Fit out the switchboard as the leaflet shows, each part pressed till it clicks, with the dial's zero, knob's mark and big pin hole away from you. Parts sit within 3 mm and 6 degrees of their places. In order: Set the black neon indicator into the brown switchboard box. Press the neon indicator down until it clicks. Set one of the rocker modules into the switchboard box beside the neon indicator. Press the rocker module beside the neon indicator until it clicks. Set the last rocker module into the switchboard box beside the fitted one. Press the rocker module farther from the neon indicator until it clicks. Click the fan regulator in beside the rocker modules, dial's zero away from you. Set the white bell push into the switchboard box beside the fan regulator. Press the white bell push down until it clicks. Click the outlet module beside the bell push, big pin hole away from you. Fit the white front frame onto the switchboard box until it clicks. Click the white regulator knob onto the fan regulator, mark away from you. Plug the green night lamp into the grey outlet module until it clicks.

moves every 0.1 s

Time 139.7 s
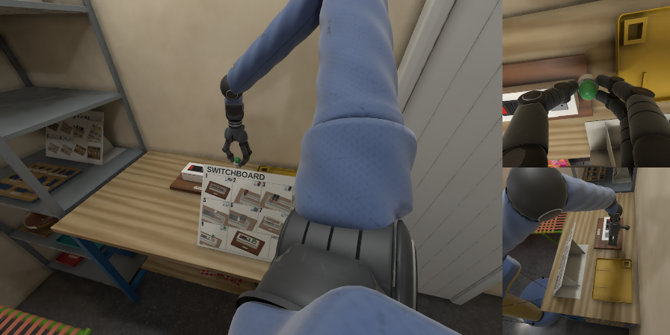C536 R482631444501600500594499465028t500475676i515526678m485526678e550474389 E442536

R476492489500455501500e475492499
R474492489500455501500e484499502
R470492488500456501500e489507507
R467491487500459501500e491511509
R470493488500474501500e494515512
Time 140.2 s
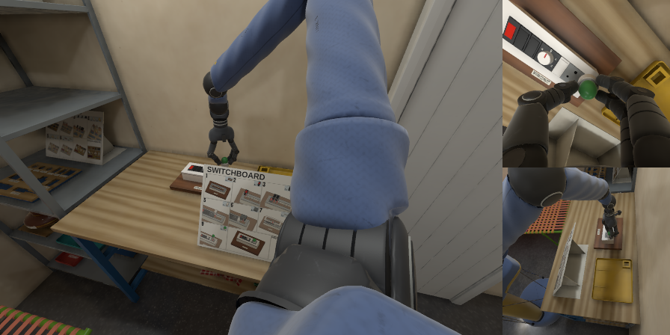C536 R466628439500600499591500541028t500475676i515526678m485526678e541472389 E442536

R475497489500490501500e492513510
R483501492e490509508
R490504494e490508507
R495502497e495507506
Re498506504
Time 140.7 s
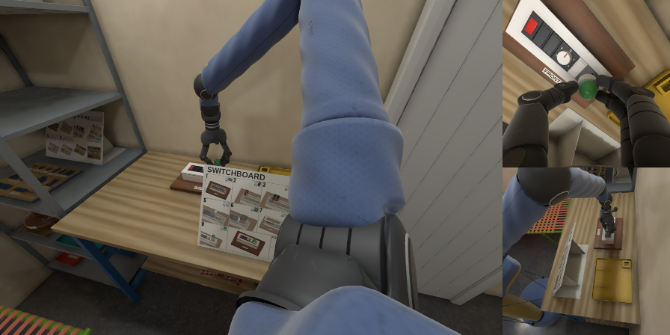C536 R459630436500600499590501544028t500475676i515526678m485526678e538475392 E442536

hold
hold
hold
hold
R501503499
R501507499500500499500
